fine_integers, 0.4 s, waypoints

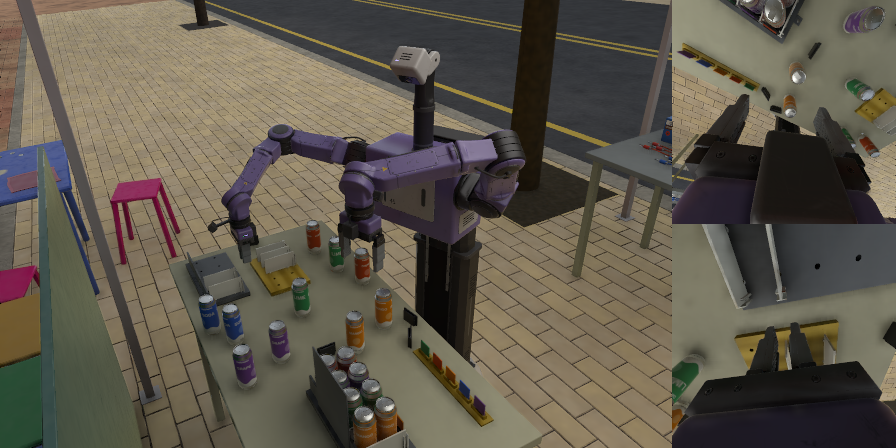R 476 -403 103, 1 0 -100, -34 -94 0, 20. L 503 139 331, 0 0 -100, 0 -100 0, 94. Base. Camera 1323 878 1057, -62 -62 -49, -68 73 -6
47592,-40296,10257,30921,-5405,118,2010,50272,13946,33130,31412,6,-15,9400,0,0,0

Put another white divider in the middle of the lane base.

37790,-36115,10250,30945,-5412,9,2010,50276,13943,33116,31415,-1,-2,9400,3,0,1
